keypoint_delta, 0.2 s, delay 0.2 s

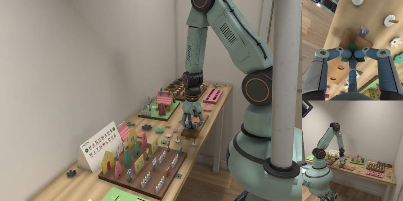R 169 581 1000, -1 100 0, -89 -1 45, 9, tips 0 -12 133, 11 6 133, -11 7 133. Base. Camera 616, -2 39 92, 100 5 0

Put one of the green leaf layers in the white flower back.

R500511500496500503504500499t500501499i499500499m501499499
